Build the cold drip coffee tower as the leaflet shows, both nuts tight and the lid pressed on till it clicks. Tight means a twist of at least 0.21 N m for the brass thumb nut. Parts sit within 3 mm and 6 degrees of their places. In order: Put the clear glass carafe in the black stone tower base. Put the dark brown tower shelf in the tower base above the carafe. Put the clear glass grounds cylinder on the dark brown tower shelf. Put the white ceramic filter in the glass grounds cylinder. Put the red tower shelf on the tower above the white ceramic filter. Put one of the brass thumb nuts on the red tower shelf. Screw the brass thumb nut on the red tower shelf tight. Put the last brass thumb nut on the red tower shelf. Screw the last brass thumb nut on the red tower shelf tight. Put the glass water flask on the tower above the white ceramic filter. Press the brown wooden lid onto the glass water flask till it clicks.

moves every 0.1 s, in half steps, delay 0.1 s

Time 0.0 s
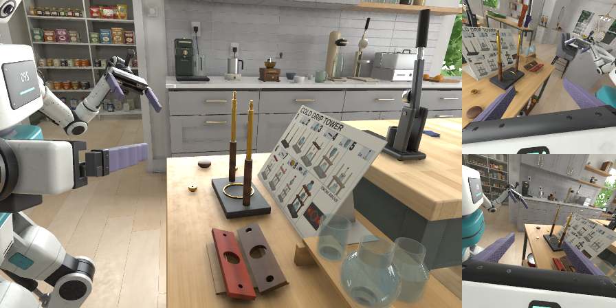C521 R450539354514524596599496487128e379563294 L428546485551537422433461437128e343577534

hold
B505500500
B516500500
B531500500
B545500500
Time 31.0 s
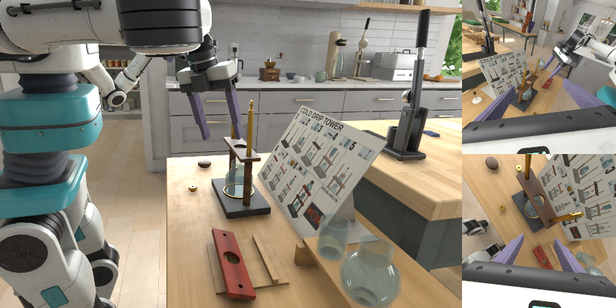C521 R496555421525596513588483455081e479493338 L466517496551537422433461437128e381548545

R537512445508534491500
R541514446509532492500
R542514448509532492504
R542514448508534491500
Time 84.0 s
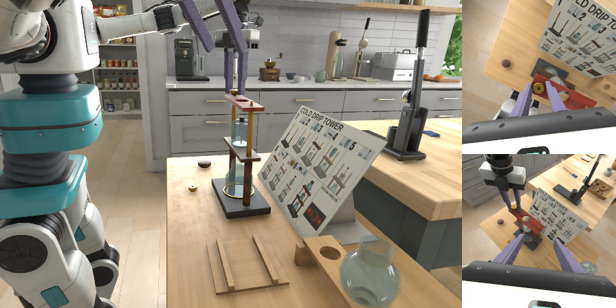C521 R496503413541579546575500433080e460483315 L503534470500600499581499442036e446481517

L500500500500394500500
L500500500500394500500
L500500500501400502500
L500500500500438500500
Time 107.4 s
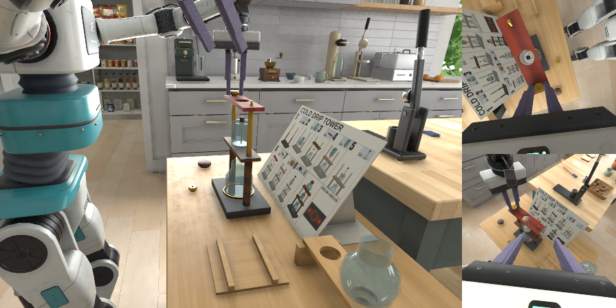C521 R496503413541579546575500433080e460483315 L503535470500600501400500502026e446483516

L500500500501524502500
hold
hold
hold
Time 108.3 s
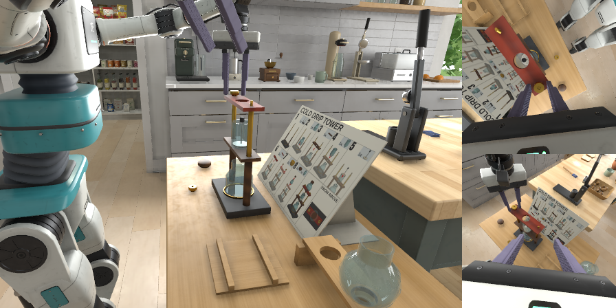C521 R496503413541579546575500433080e460483315 L503535470500600501402500520041e447484516

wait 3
R493520511497490500500 L500476500499498498500
R488540523492480499500 L501456504496494498522e494470502
R482558531487474498500 L501464520493484495500e487474522
R480568538486470499503 L501484536489472493532
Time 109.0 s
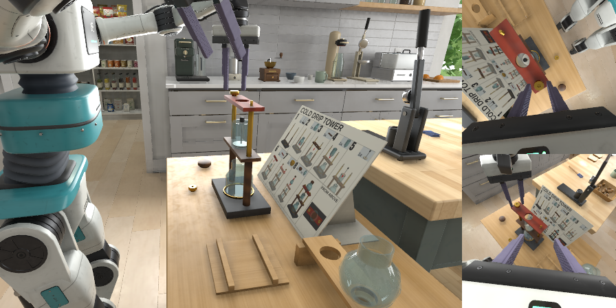C521 R495507415538580546579498439080e461483316 L503530471501600500402501518041e446480516

R477572541484466500500 L501502541485468492500
R477572541483466499495e530506529 L503514540485466492506
R476574539485466497500e531506536 L501522538487466490500
R477572541485466497487e535514538 L503524537487466490500
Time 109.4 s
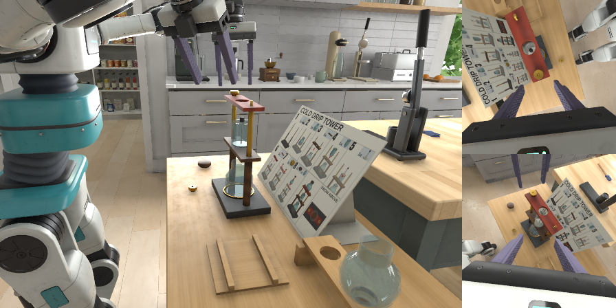C521 R490522424527585544592491461083e467486322 L504529479507599491400507495079e440482528

R477572541483466499500e538514544 L503528537485468492500
R477572541484466500496 L504528536485468492500
R477570541486466499500 L503530534487466490500
R477570538485466497496 L503530534487466490504
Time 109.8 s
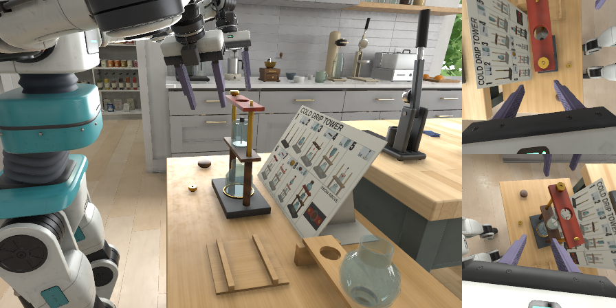C521 R485538433517590539598487488066e475489332 L504535487518597484406512469079e433488540

R478570539485468497500 L503532534485466492500
R478570539483468499496 L505532533485466492500
R478570539483466499500 L505532533487468490500
R478570539486466499494e523518570 L505532533487468490497
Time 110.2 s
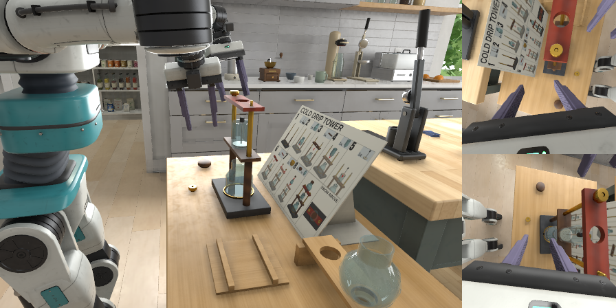C521 R480554442509595531598486515058e483493345 L505542494529593480418513444083e424494549

R480570538486466499500 L505534533487466490500
R481570540485466497496 L503534534487466490500
R481572540485466497500 L503534534485466492500
R483572538485468497500 L505534533485468492500
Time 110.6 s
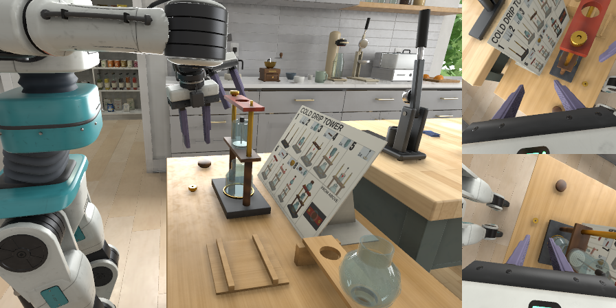C521 R476570450503598521590488541048e487498362 L506549502541589479436512424080e415499555

R484570537486468499500 L505534533487468490500
R486572536486466499500 L505534533487466490500
R488574532485466497500 L503532534487466490500
R491570526485468497500 L502530533487468490500
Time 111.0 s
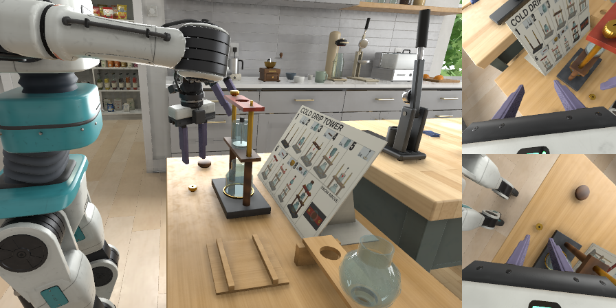C521 R472586459500600510577494564048e487505379 L507557509552583482458506409080e407504559

R494558518489474499500 L502524527491474492500
R498542510493482498500 L502518517493482495500
R500522503497492500500 L501508510
R500506503500498500500 L500502503499498498500
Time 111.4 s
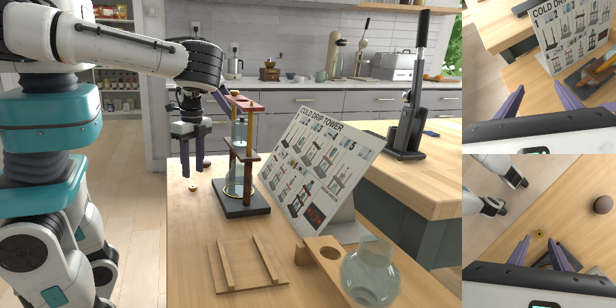C521 R471599463500600500562500578048e484511391 L507562515560579486477501403080e401508560

hold
hold
R498518501
R496538501
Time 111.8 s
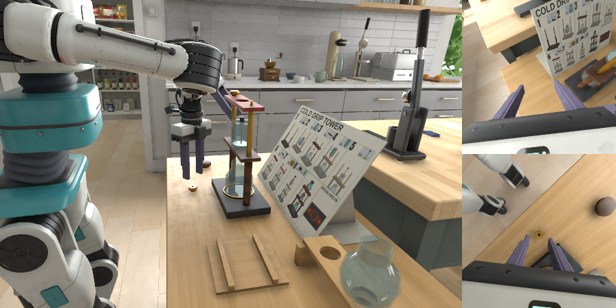C521 R470600463500600500561500579048e484511392 L507563515560579487478500402080e401508561

R496546501
R498542501
R498536501
R500526500
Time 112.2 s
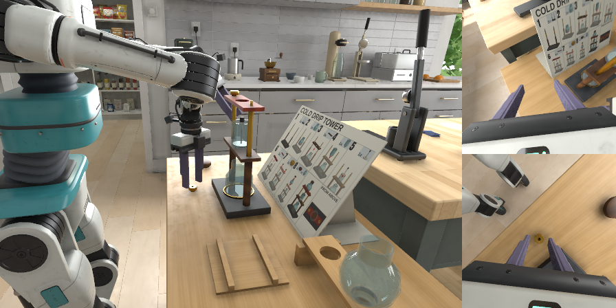C521 R470608463500600500561500579048e482516393 L507563515560579487478500402080e401508561

R500514500
hold
hold
R500500500500500500469
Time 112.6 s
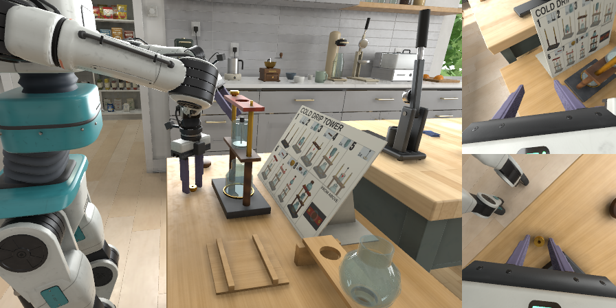C521 R470612463500600500562500579048e481518394 L507563515560579487478500402080e401508561

hold
hold
hold
hold
hold
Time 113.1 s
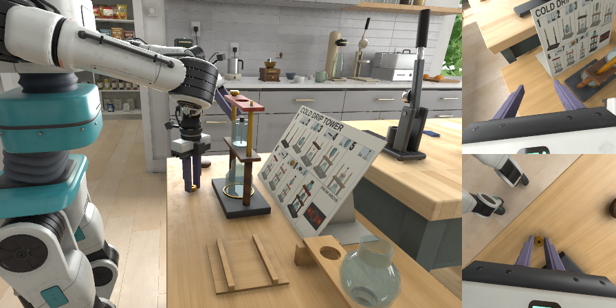C521 R470612463500600500562500579027e481518394 L507563515560579487478500402080e401508561

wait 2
R502474496500498500500
R503446492500496500500
R508424482500494500500
R509412474498492501500
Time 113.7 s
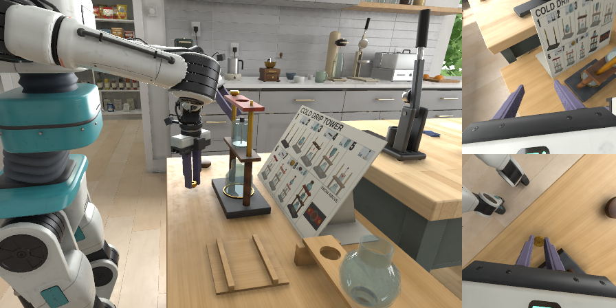C521 R470606463500600500560500580027e483515392 L507563515560579486478500402080e401508561

R512406468498490501500
R515406466498490501500
R518406466500490500500
R518406466500492500500
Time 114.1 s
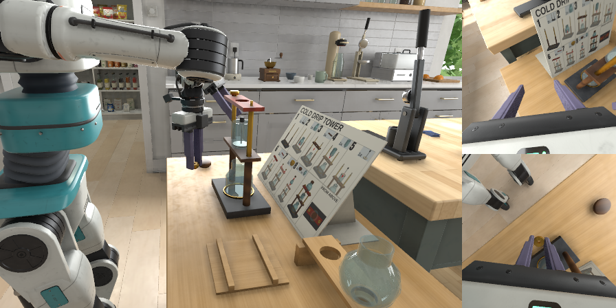C521 R473587456500600500555500584027e487503383 L507563515560579486478500402080e401508561

R521408466498492501500
R525410465498490501500
R528412465498490501500e497446463
R530412464497490500500e496452464
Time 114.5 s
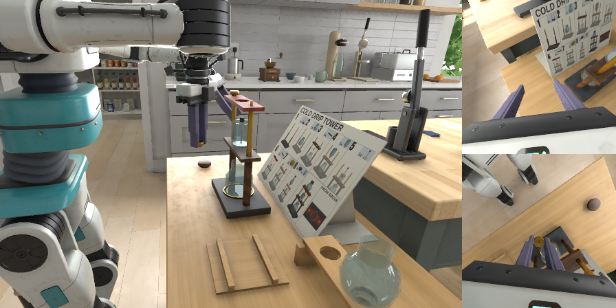C521 R478566448500600501549499587027e488493373 L507563515560579486478500402080e401508561

R534412466497490500500e494460466
R540414466500490500500e491460465
R544418465500492500500
R549420466498492501500
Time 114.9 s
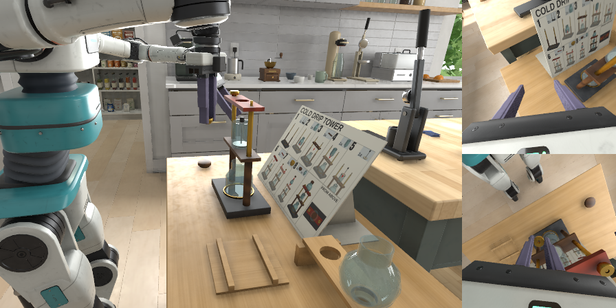C521 R485547441500600500542499591027e486483365 L507563515560579486478500402080e401508561

R558424469498494501500
R566434473499496498500
R578452478
R582472482
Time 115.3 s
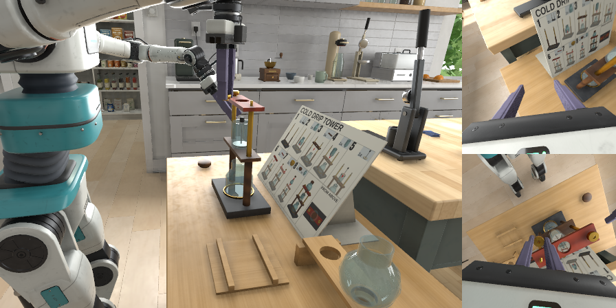C521 R498530434500600500537500593027e484477361 L507563515560579487478500402080e401508561

R567496490
R544514496
R521514500
hold
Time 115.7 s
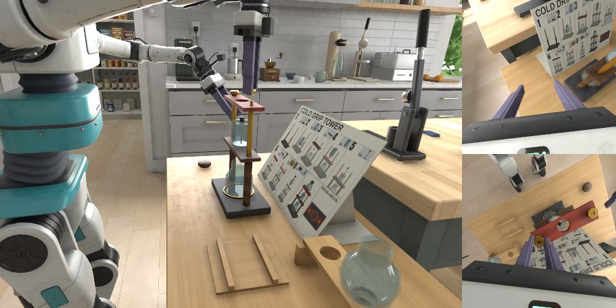C521 R512528431500600500537500593027e485477363 L507563515560579487478500402080e401508561

hold
R500500500
R500502500
R500510503
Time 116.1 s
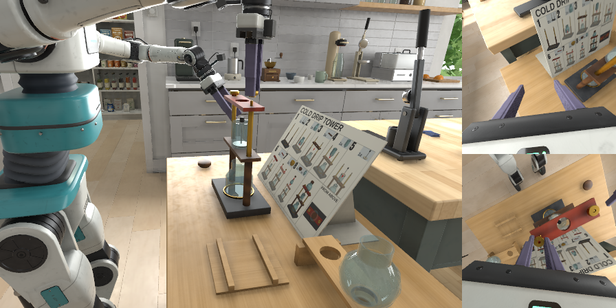C521 R513529431501600500537500593027e485477363 L507563515560579487478500402080e401508561

R498520504500500503500
R498524504
R498520501
R500510500
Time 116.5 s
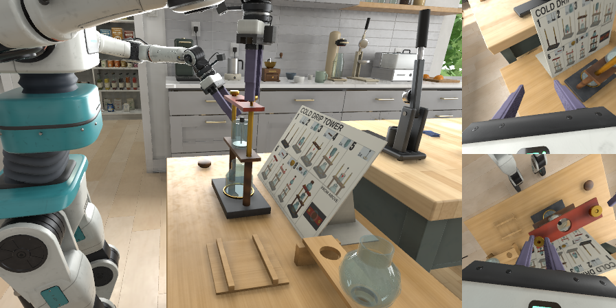C521 R513533432499600500537501593027e485479364 L507563515560579487478500402080e401508561

R500504500
hold
hold
R500502500500544500500
